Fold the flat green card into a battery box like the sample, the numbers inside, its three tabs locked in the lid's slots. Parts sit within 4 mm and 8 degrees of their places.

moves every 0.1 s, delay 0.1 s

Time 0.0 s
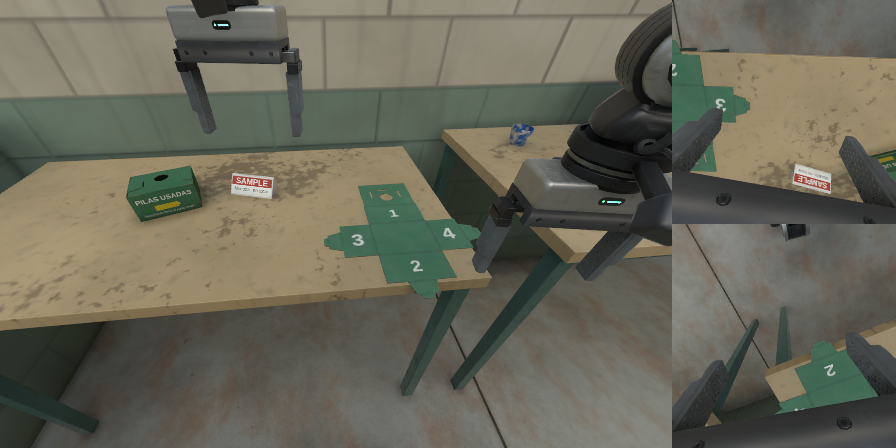C541 R559562300500600500400500509110e620519263 L474535337500600500400500510110e418491292

hold
B504500501
B516500504
B531500507
B545500510
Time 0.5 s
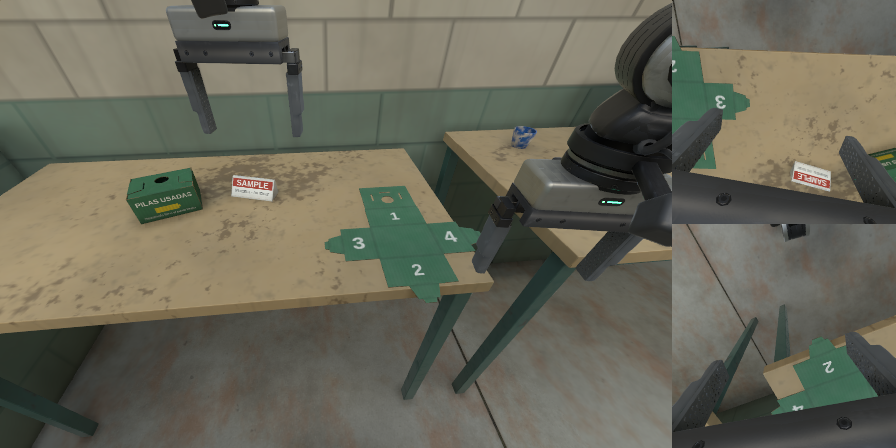C540 R559562300500600501400500509110e620519263 L474535337500600500400500510110e419491292

B554501512
B559501514
B558501513
B551500512
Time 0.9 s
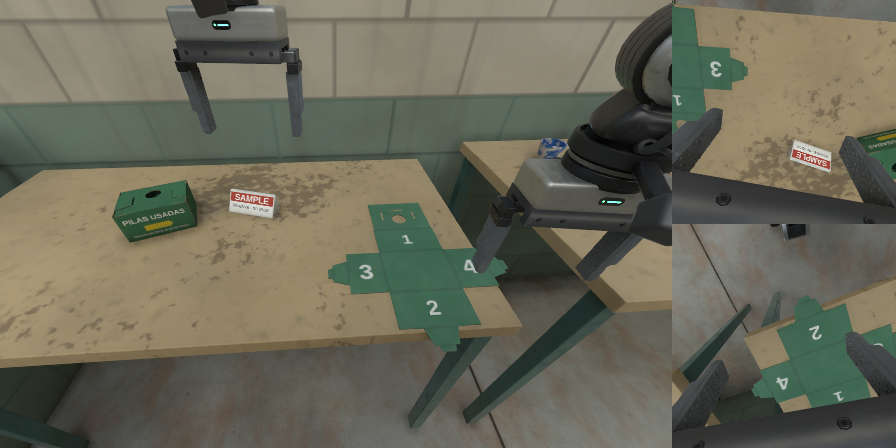C541 R559562300500600500400500509110e620519262 L474535337500600500400500510110e419491291

B541500510
B527500507
B512500503
hold
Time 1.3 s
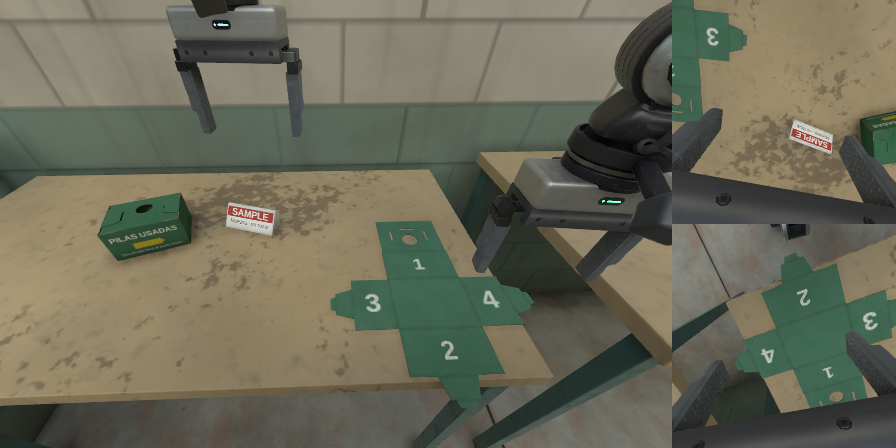C541 R559562300500600500400500509110e620518261 L474535337500600499400500510110e419491290

hold
hold
hold
hold
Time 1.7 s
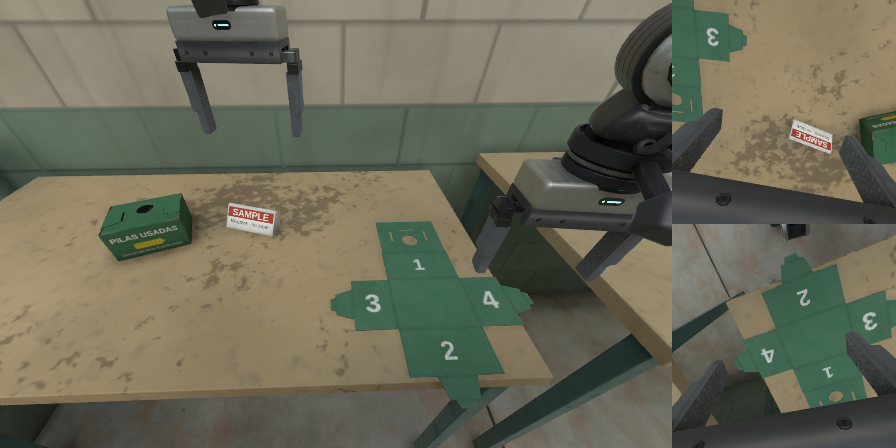C541 R559562300500600500400500509110e620519263 L474535337500600500400500510110e418491292

hold
R500498500 L500498500
R500492500e500492500 L500492500e500492500
R500484500e500483500 L500483500e500483500
R500478500e500478500 L500478500e500478500
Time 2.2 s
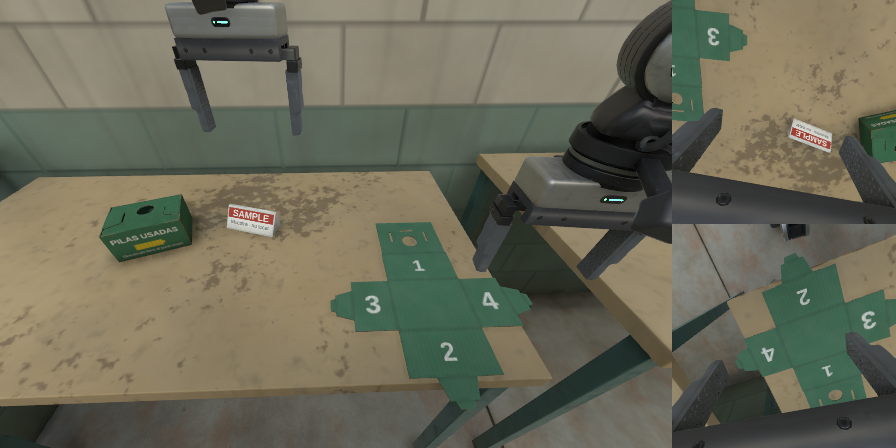C541 R559561300500600500400500509110e620518262 L474534337500600500400500510110e419491292

R500480500e500479500 L500480500e500479500
R500485500e500484500 L500486500e500484500
hold
L500499500
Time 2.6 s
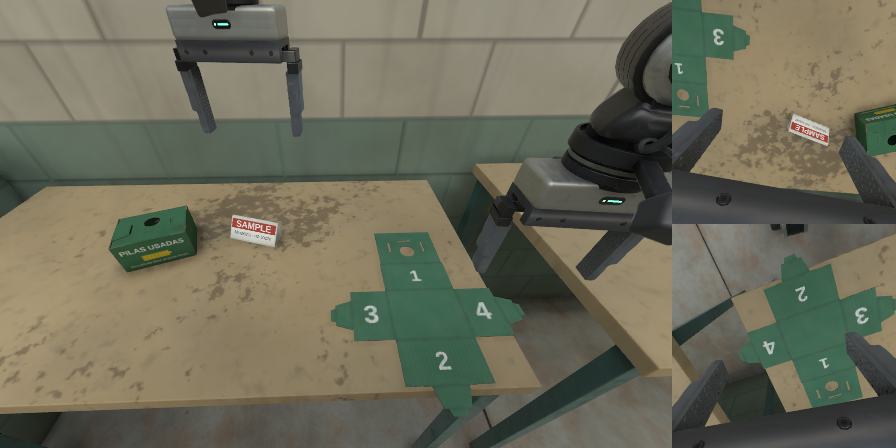C541 R559562300500600500400500509110e620519263 L474535337500600500400500510110e419492292

hold
hold
hold
R500500500500500500460 L501501498494492498460
R500500500500500500460 L501503497486482496460
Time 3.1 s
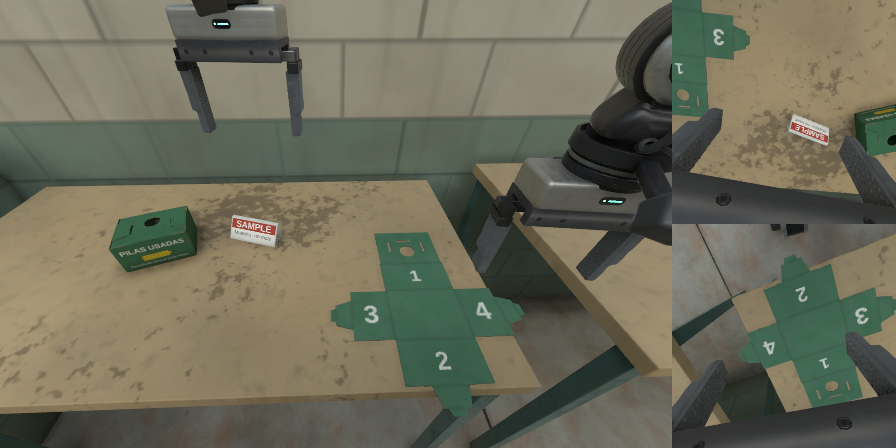C541 R559561300500600500400500509110e620518262 L474535337500600499400500508107e419491292

R500500501500500500460 L502505497479473494460
R500500501500500500460 L503506496474467493480
R500500500500500500460 L504506495470463493500
R500500499500500500460 L504505496468461493500e498518510
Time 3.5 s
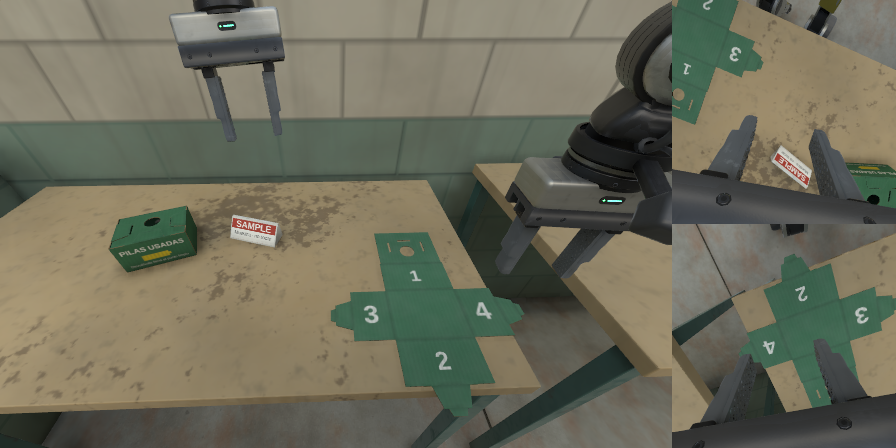C541 R559561300500600500400500509041e620518262 L475536335513596474404505473050e421496296

L505505498466461493500e494520508
R500500500 L506505499465462493500e488524506
L505506499463464495500e485526504
L505505500461466496500e483525502
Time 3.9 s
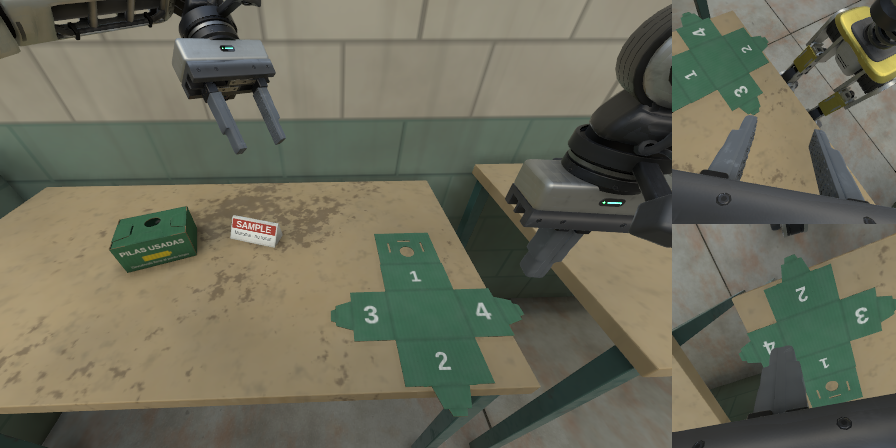C541 R559562300500600500400500509000e620519262 L477539334549568446439483423050e417508300

L505505501459469496500e482526500
L504505503457471495500e480525497
L504505504455473495500
L503504505454476496500
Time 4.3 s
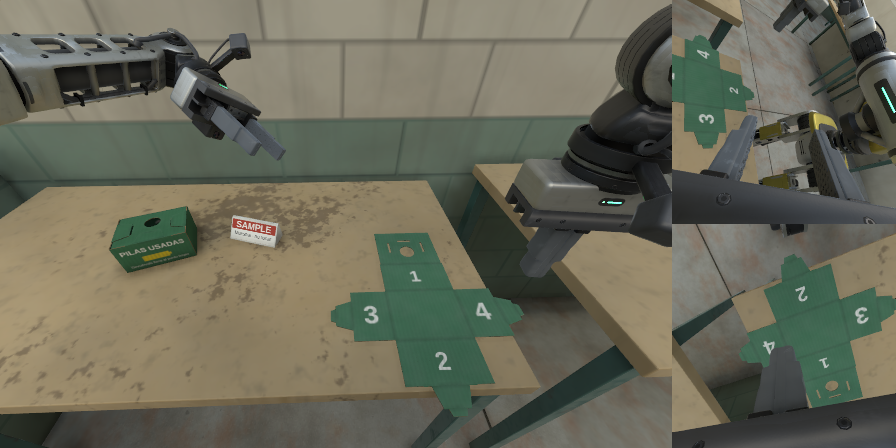C541 R559562300500600500400500509000e620519262 L479541335578529444472437428050e409519299

L502504505453479495500
L502505507453481494500e480518488
L501506507452483494500
L500506508451486493500
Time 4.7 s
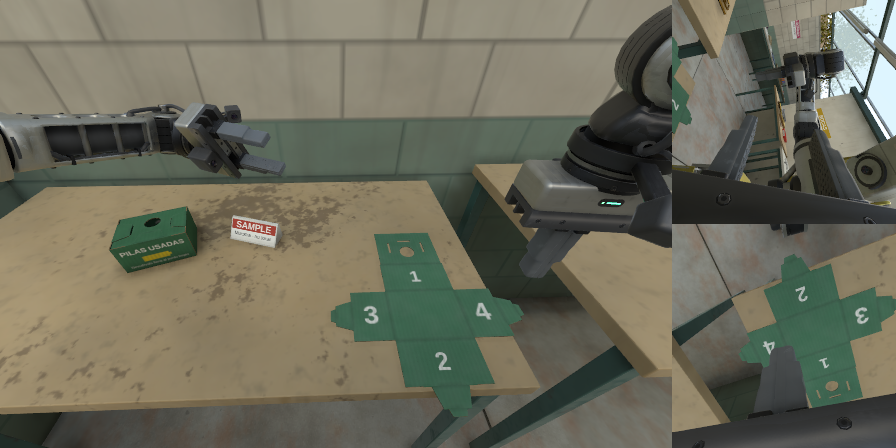C541 R559562300500600500400500509000e620519262 L480543338593490465481404479050e400527294

L499506508450488490500
L499507509450490489500e485514487
L498508509450492488500e487509488
R500501501500501500500 L498509509451494486500e489508489
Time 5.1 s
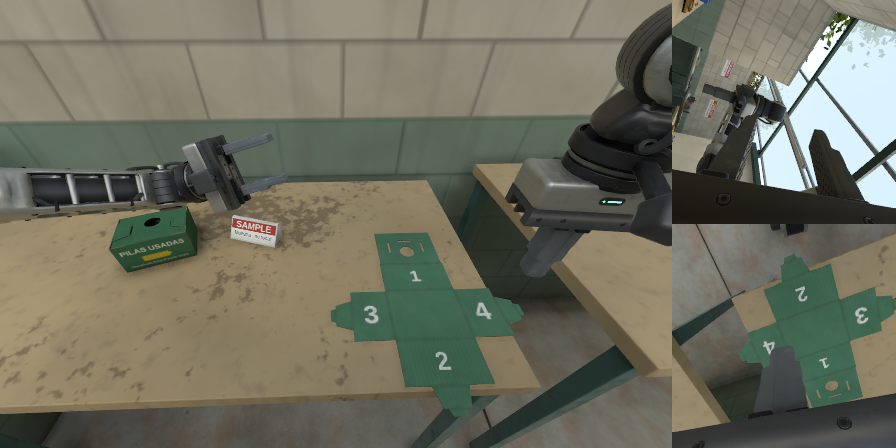C541 R559562300500600500400500509000e620519262 L480547341593462499466417545050e393533288

R498504507500506501500 L497511509451495484500
R496507513500513503500 L497510510452496483500
R495511518499520505500 L497511509452497482500
R494514521498526505500 L497513508452498480500e493503491
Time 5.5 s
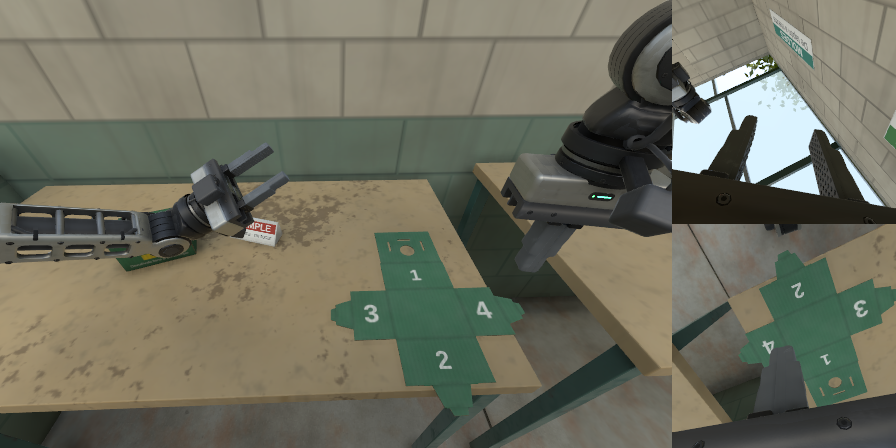C541 R558563303497600500403497522000e619520264 L478550345581455537449476583050e389537283

R493515523498529505500 L496514508453499478500
R493514523498531505500 L496515508454499477500
R494514523498531505500 L496515508455499476500
R495513523498531504500 L497515506455499475500e496497495
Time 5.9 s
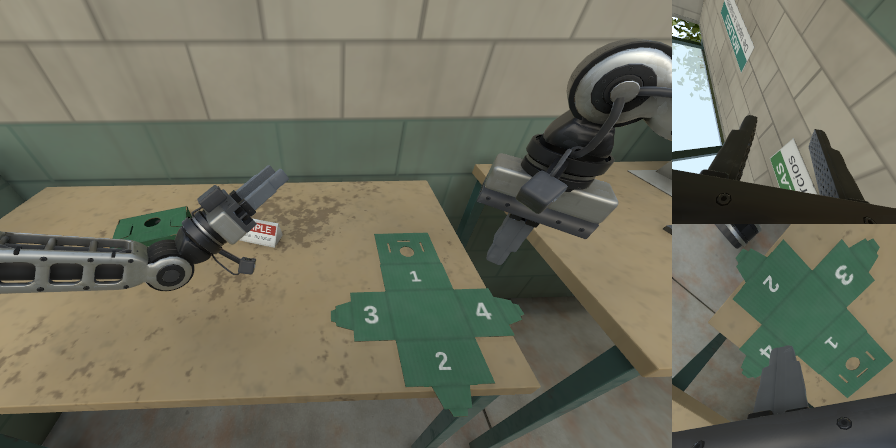C541 R556569312490600499418492556000e617522268 L477556348569465564451542576050e387538280

R494514522498532503500 L498516506455499474500
R494513522498532503500 L498516505456499473500
R495513522498532503500e493503509 L498517504457499472500
R495513522498532503500e493500508 L498517503457499471500
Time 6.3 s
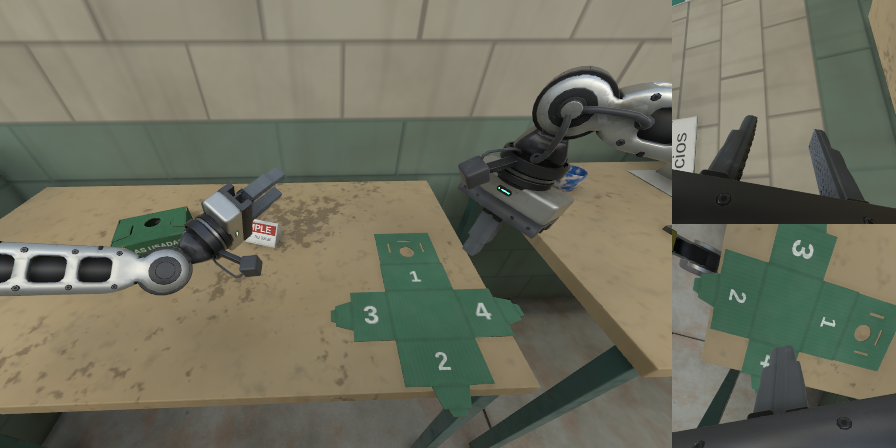C541 R553576323485599502458492590000e614524273 L476564350558492581483596521050e385537278

R495513522499531502500 L499516503457499471500
R495512522499531502500 L499516502457498471500
R495513521499532502500 L500516501457498470500e499490499
R496513521500532502500 L501516500458499470500e500485502
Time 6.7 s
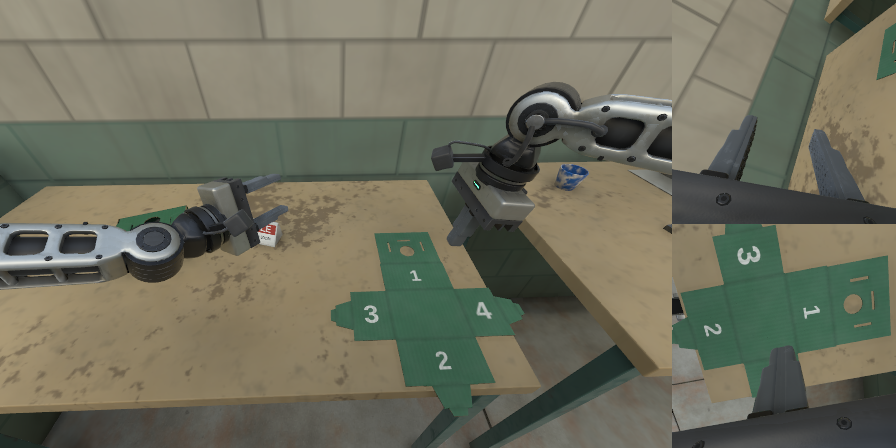C541 R551581332484598507503493600000e610525277 L476570351559519578525588460050e384534276

R496513522500532502500e495501505 L501515500458499470500e502483503
R496512522500532502500e490505510 L501515500457499470500e503489503
R496512521500532502500 L501514499457499470500e501502502
R496512521501532502500e494503505 L502514498457500471500e500517500
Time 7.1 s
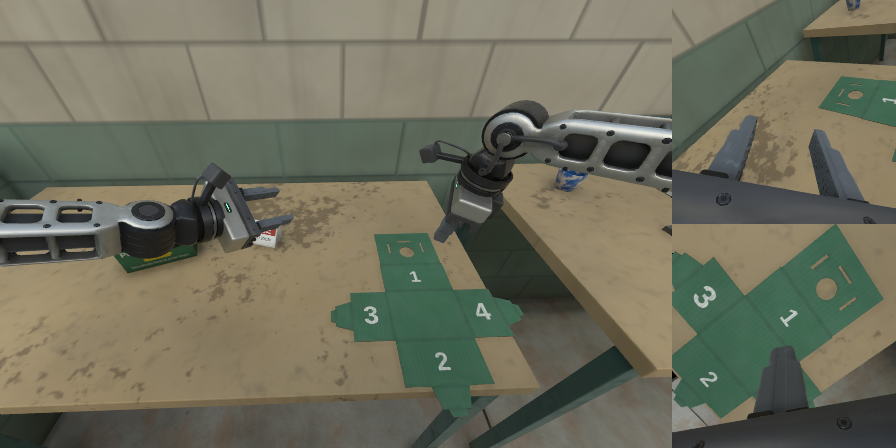C541 R549587341486598514549495587000e605527281 L477577351571535562554531421050e384531277

R496511520501532502500e488504510 L502512498457501471500e501530499
R497512520501532502500 L502513498457502471500e503538499
R497511521502532502500 L502511498457503470500e507540501
R497511520502532502500 L502509497458505470500e512541503
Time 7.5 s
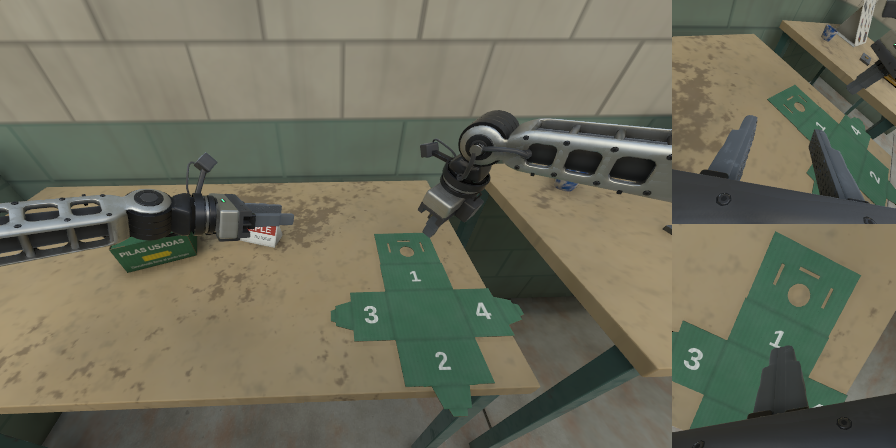C541 R548592350491597521583496556000e600529286 L478582351587532538549456425050e386545277

R497511518501530503500 L502508498460507471500e517543504
R497510516501528503500 L501507498463508473500e521544504
R499508513501524502500 L501506498470507478500e522539504
R499505510501518502500 L500504499478505484500e518529502
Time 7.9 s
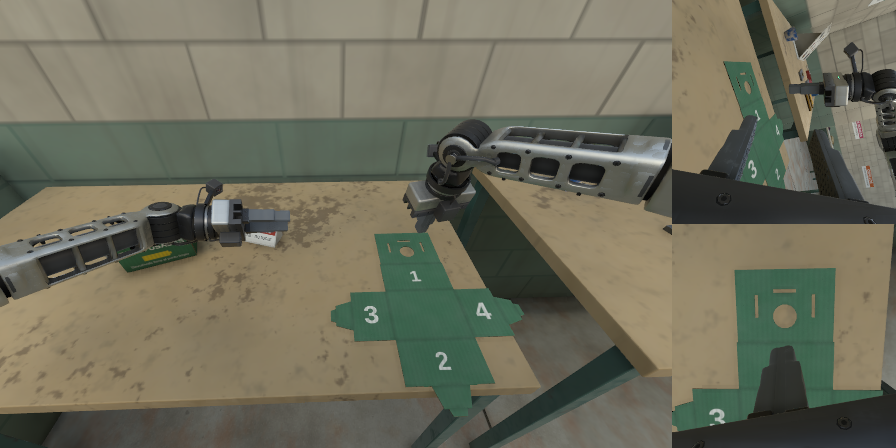C541 R546596357496597525598498520000e595530289 L478585350598512518519412457050e392559279

R499503505501510501500 L500502499488503491500e511516501
hold
hold
hold
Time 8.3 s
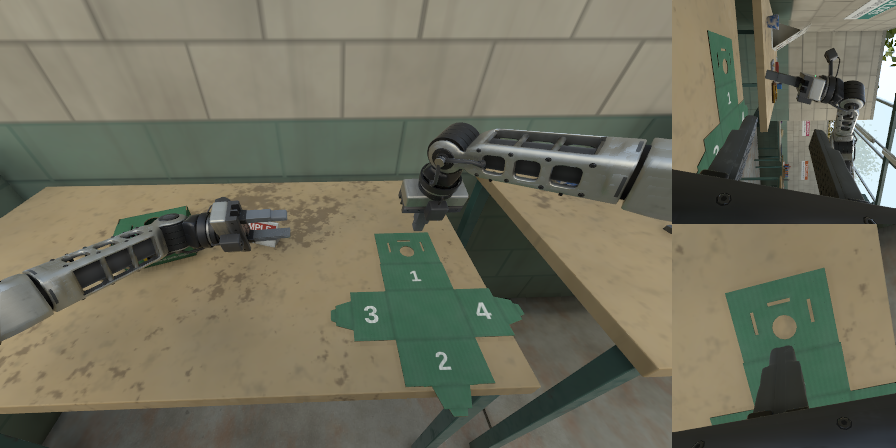C541 R546597359499597526600500503000e592531291 L478586350599500512503403476050e397567279

L501500500500500500500
R500501501
R500508503 L500500500
R500518505
R499529508
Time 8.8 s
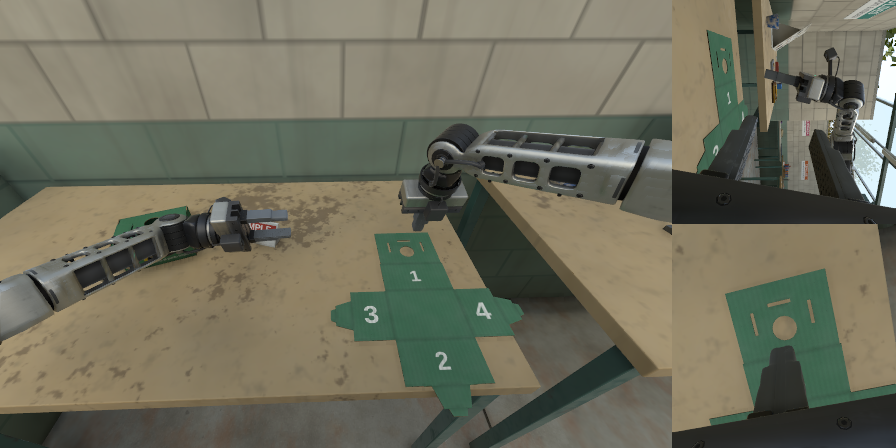C541 R546600360499597526600500503000e591533291 L478586350599500512503403476050e397567279

R499536510
R499538510500499500500
R499534509
R499525506
